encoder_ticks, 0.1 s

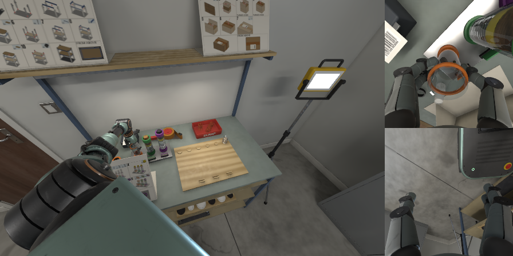R joints -25 3 45 1 -12 -87, 74 -277 641, 14 -4 -99, 5 100 -4, 126, tips 0 -75 146, 12 74 147, -12 74 147. L joints 16 53 36 54 -72 54, 351 712 955, 0 0 -100, 12 -99 0, 43, tips 0 30 145, 12 -29 146, -12 -30 146. Torso joints 933. Base. Head 35 43. Camera 118 49 1699, 60 42 -69, 57 -82 0
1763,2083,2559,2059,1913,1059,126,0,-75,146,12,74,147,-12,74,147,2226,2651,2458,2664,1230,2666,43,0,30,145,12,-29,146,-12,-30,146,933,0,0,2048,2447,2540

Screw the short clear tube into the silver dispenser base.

1763,2083,2559,2057,1913,1060,126,0,-75,146,12,74,147,-12,74,147,2231,2651,2452,2661,1228,2437,27,0,7,138,12,-12,142,-12,-11,141,933,0,0,2048,2446,2540
